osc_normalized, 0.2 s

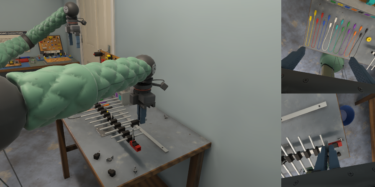R 807 -161 189, 0 0 -100, 33 -94 0, 6. L 491 534 369, 0 0 -100, 47 -88 0, 110. Camera 674 -834 577, 17 91 -38, 98 -17 3

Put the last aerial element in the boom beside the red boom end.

[0.005, -0.098, -0.129, 0.006, -0.002, 0.090, 1.00, 0.001, 0.001, -0.001, 0.000, 0.000, -0.001, -1.00]
